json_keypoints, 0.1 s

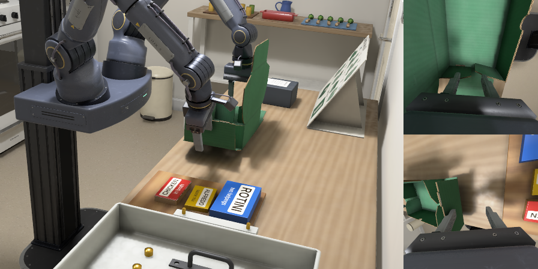R 481 -235 101, 1 40 -92, -1 -92 -40, 70. L 492 135 86, 1 0 -100, -100 4 -1, 50. Base. Camera 823 -1417 644, -26 88 -40, 95 30 6
{"right": {"points": [480.3, -282.9, 211.5, 482.0, -193.6, 119.5, 481.0, -276.6, 83.4]}, "left": {"points": [490.8, 135.2, 206.3, 457.6, 136.7, 85.8, 527.3, 134.0, 86.8]}, "base": [0.0, 0.0, 0.000]}

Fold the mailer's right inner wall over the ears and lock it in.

{"right": {"points": [481.9, -245.9, 235.8, 483.3, -160.1, 138.2, 482.0, -254.7, 106.1]}, "left": {"points": [489.8, 131.0, 197.1, 456.0, 132.2, 77.1, 523.9, 129.6, 77.2]}, "base": [0.0, -0.1, 0.000]}
